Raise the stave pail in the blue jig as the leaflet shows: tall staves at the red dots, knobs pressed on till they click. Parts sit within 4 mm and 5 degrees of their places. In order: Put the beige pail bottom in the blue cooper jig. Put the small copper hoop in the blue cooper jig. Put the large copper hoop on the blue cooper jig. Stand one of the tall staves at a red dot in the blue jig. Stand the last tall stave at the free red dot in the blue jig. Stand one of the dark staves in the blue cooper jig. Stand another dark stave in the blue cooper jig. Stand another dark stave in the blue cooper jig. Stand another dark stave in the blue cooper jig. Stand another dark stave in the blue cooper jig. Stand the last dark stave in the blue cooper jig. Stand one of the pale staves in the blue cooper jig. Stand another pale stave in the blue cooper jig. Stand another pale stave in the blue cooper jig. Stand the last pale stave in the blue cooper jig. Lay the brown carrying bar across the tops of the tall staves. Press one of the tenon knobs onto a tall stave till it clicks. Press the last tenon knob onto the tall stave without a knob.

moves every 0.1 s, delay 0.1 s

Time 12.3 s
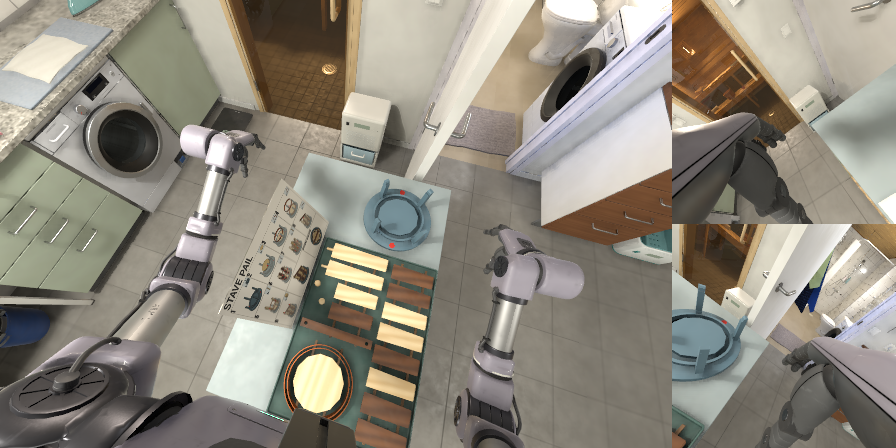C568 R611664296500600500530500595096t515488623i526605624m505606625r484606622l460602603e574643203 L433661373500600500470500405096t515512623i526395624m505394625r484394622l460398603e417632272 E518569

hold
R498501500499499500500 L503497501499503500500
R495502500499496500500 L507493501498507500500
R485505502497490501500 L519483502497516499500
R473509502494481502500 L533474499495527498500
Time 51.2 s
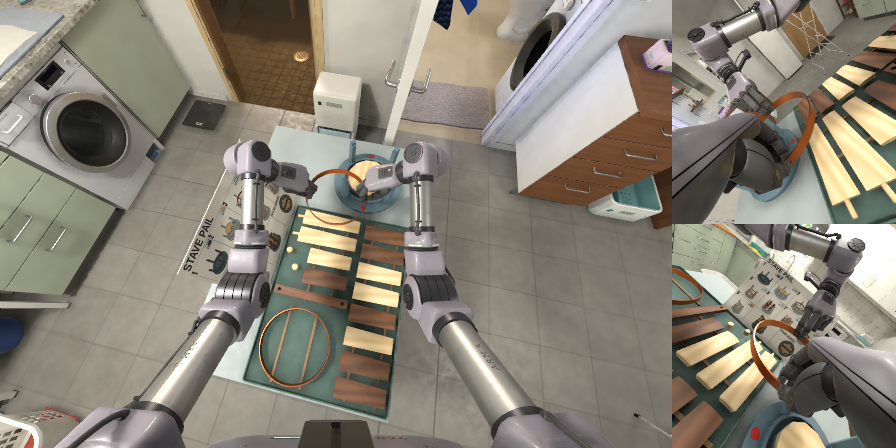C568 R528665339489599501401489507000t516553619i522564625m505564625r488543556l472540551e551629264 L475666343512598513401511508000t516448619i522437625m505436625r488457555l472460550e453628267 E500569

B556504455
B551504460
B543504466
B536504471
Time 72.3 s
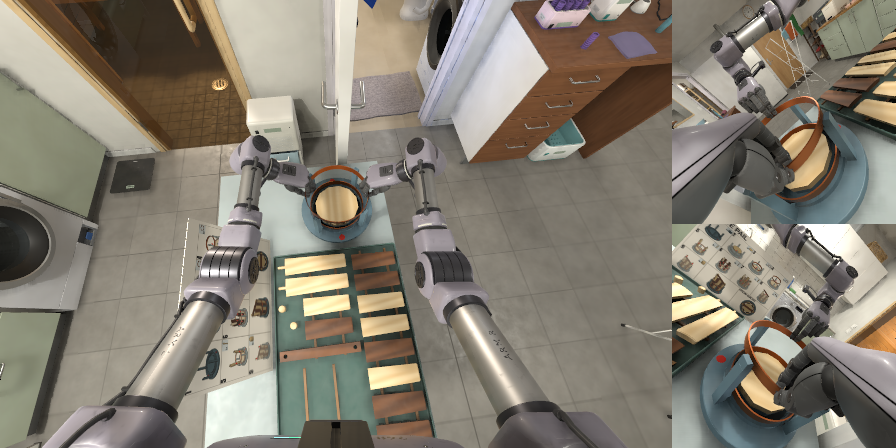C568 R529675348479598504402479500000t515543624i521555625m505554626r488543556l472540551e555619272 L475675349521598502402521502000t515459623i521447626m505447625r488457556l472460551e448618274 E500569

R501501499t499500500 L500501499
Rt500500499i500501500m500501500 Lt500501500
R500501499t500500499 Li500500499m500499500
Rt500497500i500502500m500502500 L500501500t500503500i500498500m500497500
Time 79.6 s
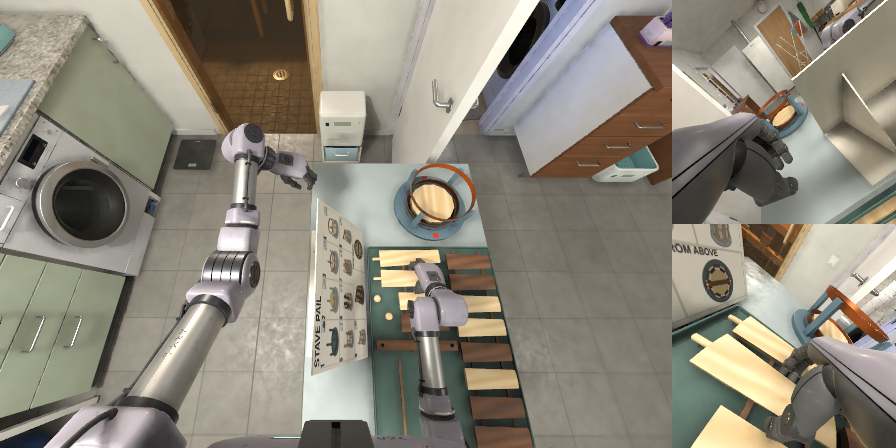C568 R568703282500600500501500600055t515512624i524583625m505582625r489540566l473538559e555644179 L475663349521598502402521502018t515470625i522437625m505437625r489460566l473462559e448619272 E500569

hold
Rt500504500i500496500m500497500 Lt500503500i500497500m500496500
R500500500t500505500i500495500m500495500 L502499500t500506500i501493500m500493500
Rt500505500i500495500 L506497500499500498500t500509500i501490500m500490500
Rt500504500i500495500m500495500 L511494501498499496500t500511500i501489500m500489501
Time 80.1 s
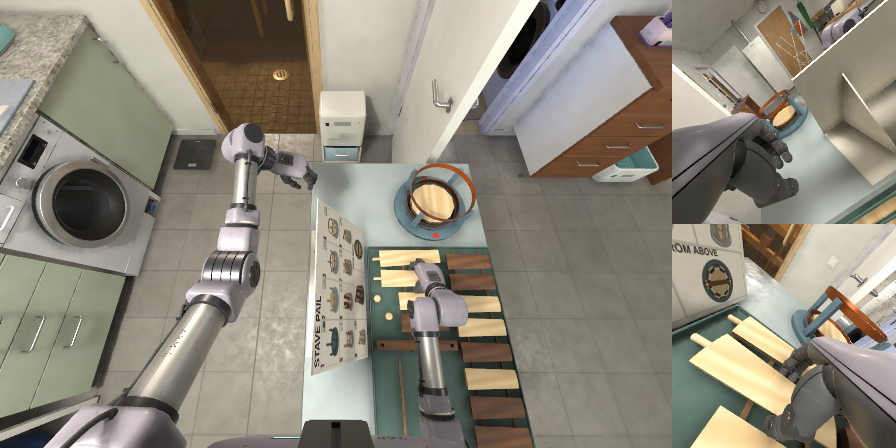C568 R568703282500600500501500600049t515515624i523579625m505579625r489540566l473538559e555644179 L476662349521598502402521502027t515474625i522432625m505432625r489460566l473462559e448619272 E500569

R500501500t500507500i500497500m500498500r500500499 L516491502496499495500t500510499i501490500m500490500
Rt501520497i499492499m500493498r500500497l500500498 L522487502495499494500t500507500m500494500
R500497500t503532492i499486497m500487496 L525485502494499493500i500497500
R499491500t503530492r500500497l500500497 L527484501494499492500
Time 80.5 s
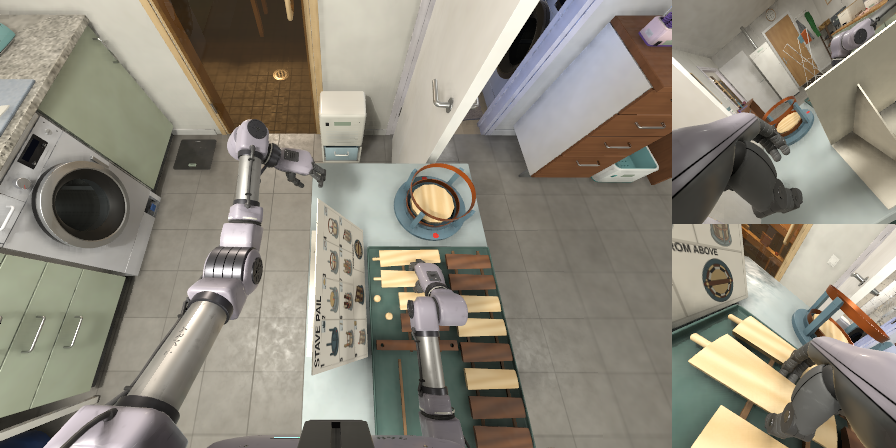C568 R568704282500600500501500600045t515517624i523578625m505577625r489540564l473538558e555644179 L484658349528596497404528500049t515485624i523421625m505421625r489460566l473462559e451616275 E500569

R498479502500501501500t502528493i499484497m500486496r500500497 L527482501494499491500
R495471508499502504500t502524495i499486498m500487497r500500497l500500498 L526482500494499492500
R485467523498507514500t502521496i499488499m500489498r500500497l500500498 L527481499493499492500
R474468538496512524500t502518497i499490499m500491498r500500497l500500498 L527481500493499492500
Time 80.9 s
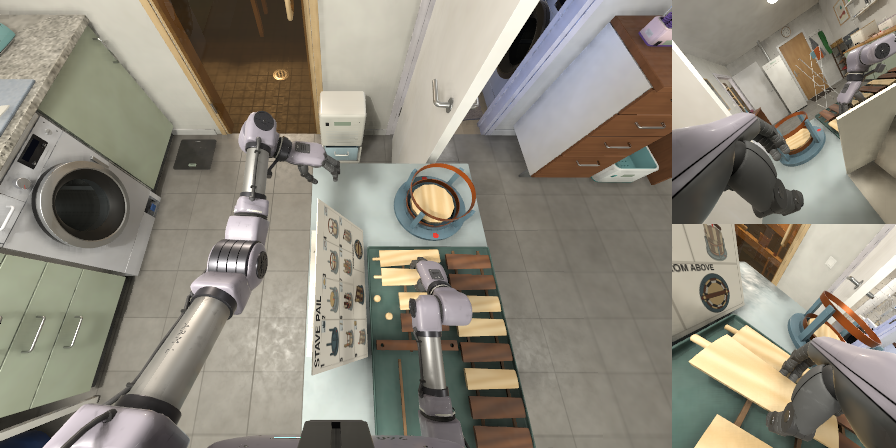C568 R566695284496600499504501600044t514518624i523577625m505577625r489540561l473538555e554645183 L495651349539591489408539495050t515486625i523421625m505421625r489460566l473462559e454613277 E500569

R466470548494515530500t502514498i499492499m500492499l500501498 L525482500493500492500
R461471552492515533500t502512498i500493499m500494499r500501497l500501498 L524483498493500493500
R460472552490513533500t502510498i500494499m500495499l500501498 L521489496494500495500
R460472551488511533500i500495499l500501498 L517496494496500496500
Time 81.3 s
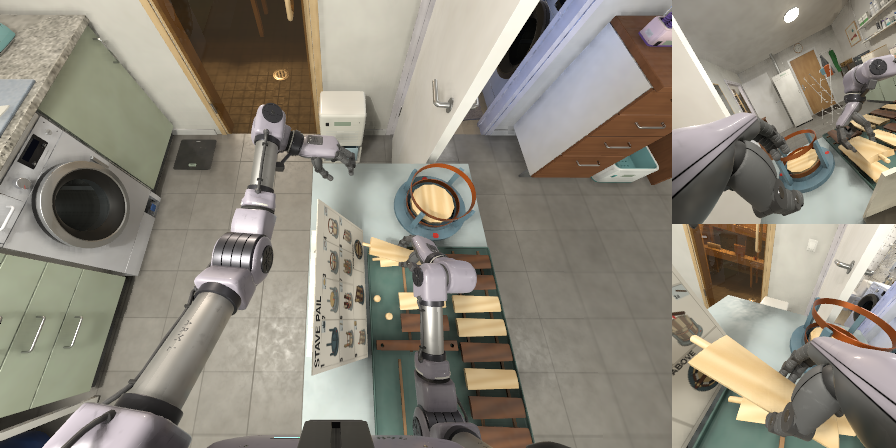C568 R550682304454588496521516596045t515517624i523577626m505577625r488541557l473539553e554649206 L506643348548585480413548490050t515486625i523421625m505421625r489460566l473462559e458610279 E500569

R460473551486510533500r500501499 L513502493498500497500
R462475549485509531500t501515498i499493499m500494498r500502499l500501499 L511506492499500498500
R473482537488506523500t501518497i499491499m500492498 L508507493
R484490521492504514500t501519497i499490499 L504506495
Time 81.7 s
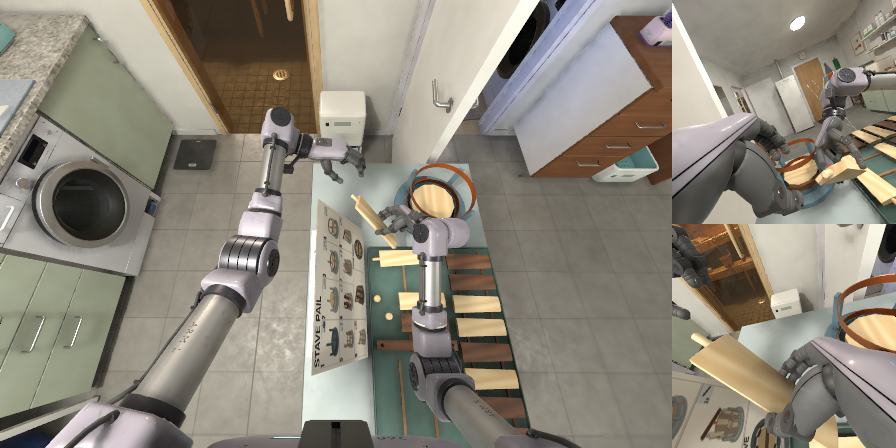C568 R532670324419558489520544587045t515517624i523577625m505577625r488543556l472540551e555646228 L512644345551583477414550489050t515486625i523421625m505421625r489460566l473462559e460612276 E500569

R493496508496502507500m500491498 L502504497
R498499502t501518497
L500500500
Rt502516497i499491498m500492498
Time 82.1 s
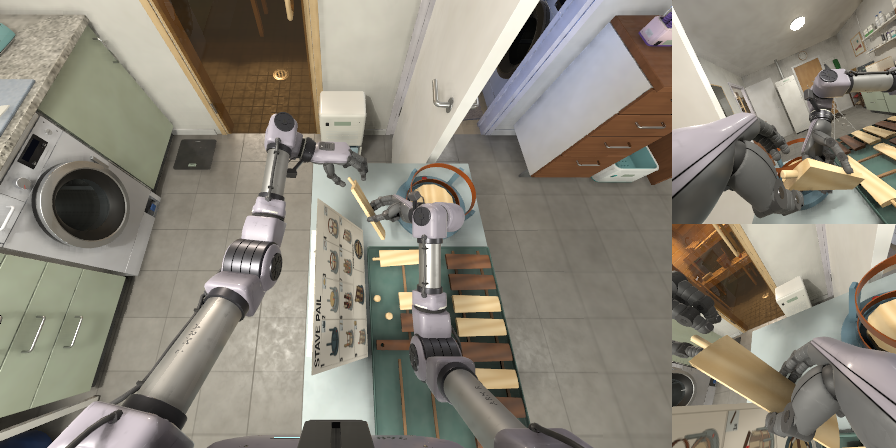C568 R529668327414550488518550585045t515517624i523577626m505577625r488543556l472540551e555645231 L513645344551583477414550489050t515486625i523421625m505421625r489460566l473462559e461613276 E500569

hold
Rt502515498i499492499m500493499
L500500500t500497500i500502500m500502500
Rt501516497 L500501497499499500500t500493500i500505500m500505500
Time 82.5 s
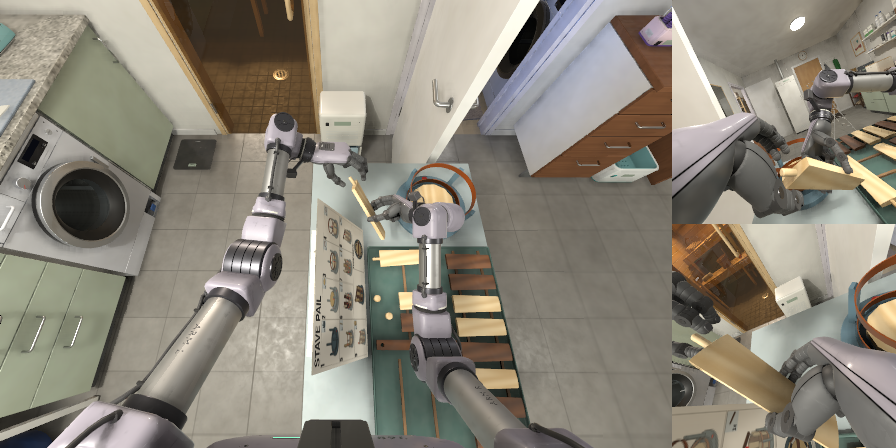C568 R529668327414550489518550585045t515517624i523577625m505577625r488543556l472540551e555645231 L513645344551583477414550489050t515486625i523421625m505421625r489460566l473462559e461613276 E500569

Rm500492498 L501503494499498501500t500490500i499508500m500508500
L503507492499498501500t500489500i499510500m500510500
L505508493499498500500t500489500i499511500m500511500
L505508495t500489500i499511500m500511500
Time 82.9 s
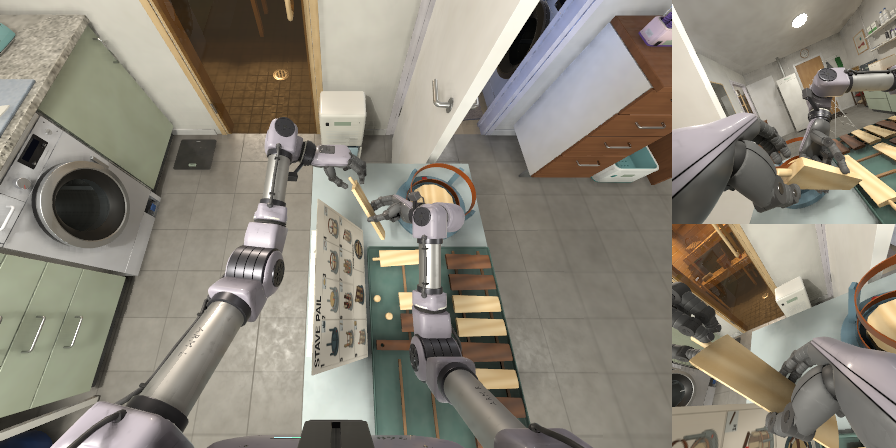C568 R529668327414550489518550585045t515517624i523577625m505577625r488543556l472540551e555645231 L513647342551583477414549486029t515475625i523430625m505431625r489460566l473462559e462617272 E500569

Rt502515498m500493498 L504506496t500495500i499506500
L503504497t500496500i499505500m500505500
L502503498t501494498i500503499m500502499
Lt502483494i499508497m500507497r500500498l500500498
